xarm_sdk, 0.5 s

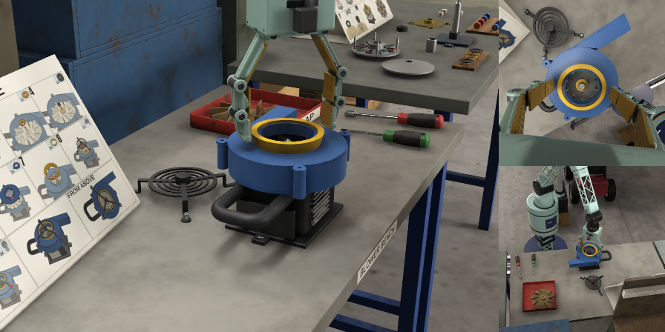R 722 -42 172, 0 0 -100, -93 -37 0, 142. Base. Camera 817 1106 603, -3 -92 -40, -100 3 0
arm.set_servo_cartesian([722.4, -41.5, 172.1, 179.9, 0.1, -68.1])
arm.set_gripper_position(687)
base.move(0.0, 0.0, 0.0)

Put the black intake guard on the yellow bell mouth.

arm.set_servo_cartesian([784.9, -76.8, 203.4, 180.2, -0.1, -46.1])
arm.set_gripper_position(419)
base.move(0.0, 0.1, 0.0)
